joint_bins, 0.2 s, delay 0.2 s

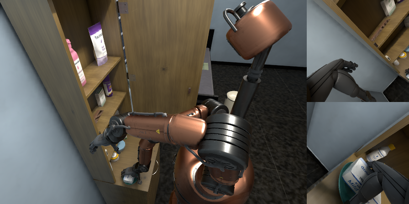R joints -29 100 -20 84 31 -31 -1, 482 23 16, 1 0 -100, 100 1 1, 81, tips 13 -20 98, 18 98 99, 3 97 102, -11 95 99. L joints -10 5 1 115 -45 33 37, 467 171 551, 0 0 -100, -100 0 0, 81, tips 13 10 103, 18 -89 104, 3 -89 105, -11 -90 102. Torso joints 252. Camera 182 516 1120, 19 -75 -63, -98 -22 -3

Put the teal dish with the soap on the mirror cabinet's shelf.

128 127 128 129 128 128 128 255 128 128 128 128 127 128 128 128 128 128 127 128 128 128 128 128 128 128 128 255 128 128 128 128 128 128 128 128 128 128 128 128 128
